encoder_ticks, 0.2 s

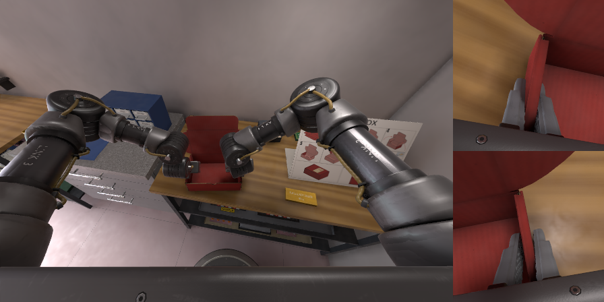R joints 92 -3 -123 104 -72 -37 17, 529 -59 41, 56 -7 -83, 2 -100 10, 14. L joints 88 20 -120 116 -66 -47 5, 523 165 36, 55 1 -84, 1 -100 -1, 9. Torso joints 736. Base. Head 0 50. Camera 126 0 628, 64 0 -77, 0 -100 0
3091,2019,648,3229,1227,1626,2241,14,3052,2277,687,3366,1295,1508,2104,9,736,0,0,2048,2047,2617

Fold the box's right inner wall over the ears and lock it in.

3088,2062,657,3257,1272,1592,2229,10,3048,2277,686,3366,1303,1498,2098,6,736,0,0,2048,2047,2617
